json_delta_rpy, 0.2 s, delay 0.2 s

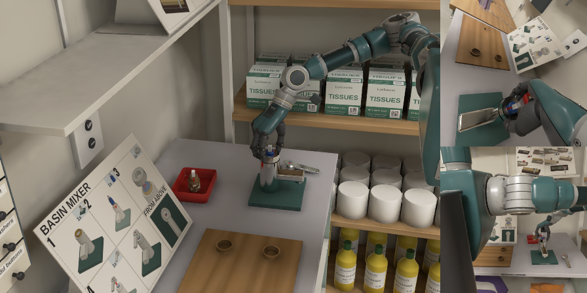R 470 -282 1016, 0 0 -100, 60 80 0, 46, tips 14 17 124, 24 78 125, 6 77 125, -10 40 64, -21 39 58. Base. Camera 211 978 1753, 27 -83 -48, -96 -28 -5

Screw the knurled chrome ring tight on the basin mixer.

{"arm": {"position": {"x": -0.4, "y": 0.6, "z": 0.9}, "rotation": {"roll": 0.0, "pitch": -0.1, "yaw": -8.1}, "grip": 0.31, "thumb": {"thumb_x": 0.4, "thumb_y": 1.5, "thumb_z": -0.5}, "index": {"index_x": -0.3, "index_y": -1.1, "index_z": -0.1}, "middle": {"middle_x": 0.0, "middle_y": -1.4, "middle_z": -0.1}, "ring": {"ring_x": 0.0, "ring_y": 0.0, "ring_z": -1.4}, "little": {"little_x": -0.2, "little_y": -0.1, "little_z": -0.9}}}
